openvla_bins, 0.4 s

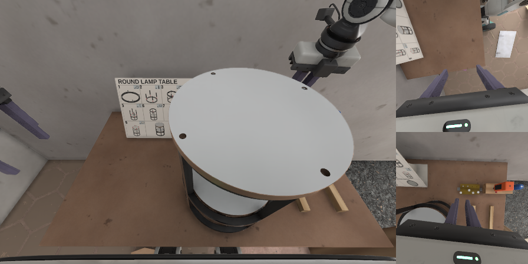R 303 -120 492, 1 43 90, 99 11 -6, 20. L -421 47 367, 0 65 76, -4 76 -65, 90. Base. Head 0 50. Camera 1243, 0 -64 -77

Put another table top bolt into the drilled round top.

143 154 205 129 113 108 40 128 128 128 128 128 128 179 128 128 128 128 128
